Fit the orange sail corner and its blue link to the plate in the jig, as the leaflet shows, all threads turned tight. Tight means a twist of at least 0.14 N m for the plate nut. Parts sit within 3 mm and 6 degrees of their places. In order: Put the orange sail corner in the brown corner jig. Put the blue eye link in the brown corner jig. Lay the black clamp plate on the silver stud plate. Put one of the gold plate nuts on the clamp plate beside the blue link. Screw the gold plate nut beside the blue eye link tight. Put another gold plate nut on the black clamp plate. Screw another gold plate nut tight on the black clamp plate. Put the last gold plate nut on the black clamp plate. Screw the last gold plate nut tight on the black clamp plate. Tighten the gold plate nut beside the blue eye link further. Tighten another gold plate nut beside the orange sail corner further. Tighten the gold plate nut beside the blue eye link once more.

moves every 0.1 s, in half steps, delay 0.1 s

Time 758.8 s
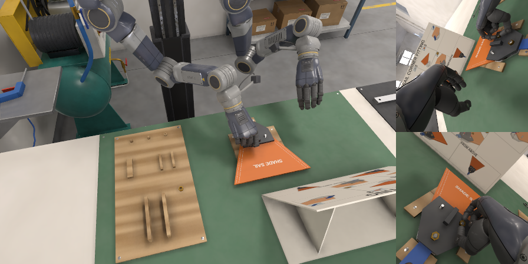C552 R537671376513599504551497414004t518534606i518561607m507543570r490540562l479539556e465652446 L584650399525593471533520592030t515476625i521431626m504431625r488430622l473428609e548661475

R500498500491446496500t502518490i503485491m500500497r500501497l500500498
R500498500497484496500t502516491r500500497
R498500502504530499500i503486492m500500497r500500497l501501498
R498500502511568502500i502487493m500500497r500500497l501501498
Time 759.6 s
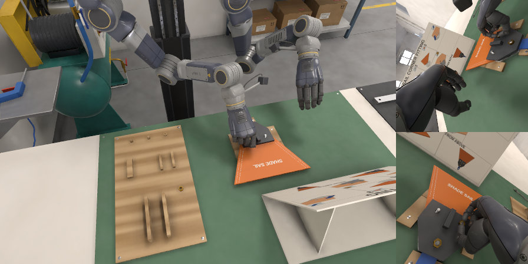C552 R537671376514599503505502400001t518536606i518560607m507543565r490541558l479540553e471648448 L584650399525593471533520592030t515476625i521431626m504431625r488430622l473428609e547661475

R498498502508554500500t501511494i502492496m500501498r500501498l500501498e539464503
Rt501508496i501494497
Rt501507496i500495497m500501499r500501499
Rr500501499l500501499
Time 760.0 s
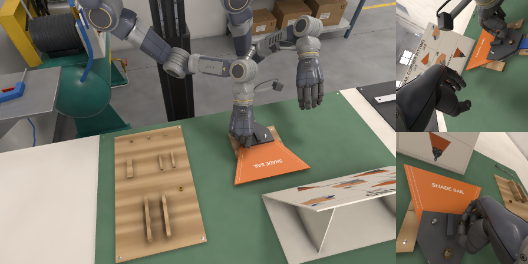C552 R537671376514599503482506402001t517536606i519559607m507544563r490542556l478541551e475644449 L584650399525593471533520592030t515476625i521431626m504431625r488430622l473428609e547661475

Rt501505497i501496498
R496498499500502500500t500502499i500499499l500500501
R496498499500498500500t500499500i500501500m500499500r500499501l500499501
R496498499496468499500t500498500i500502500
R497500496491432498500t500497502i500503500
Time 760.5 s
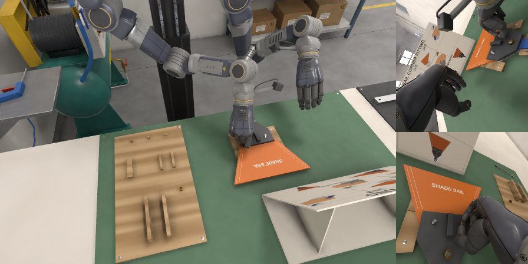C552 R537671376514599503486505401003t517535606i518560607m507544563r490542556l478541551e474645449 L584650399525593471533520592030t515476625i521431626m504431625r488430622l473428609e547661475

R498500498487410498500t500498501
R498500498485400497500t500501500i500497501m500500512r500499509l501498508
R498500500487402496500t500507497i500495499m500500510r500499508l501498507
R498500498489414496500t501514493i502489495m500500506r500500504l501500504e479514474
